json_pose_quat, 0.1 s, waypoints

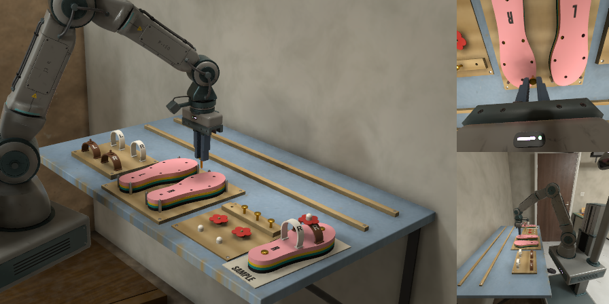R 441 -260 95, 0 0 -100, 21 98 0, 15. Base. Camera -775 -1236 719, 75 55 -37, 60 -80 3
{"arm": {"position": [0.441, -0.260, 0.095], "rotation": [0.001, -0.105, -0.994, 0.002], "gripper": 0.015}, "base": [0.000, 0.000, 0.000]}

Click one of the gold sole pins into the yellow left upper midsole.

{"arm": {"position": [0.454, -0.228, 0.095], "rotation": [0.000, -0.109, -0.994, 0.001], "gripper": 0.000}, "base": [0.001, 0.000, 0.001]}
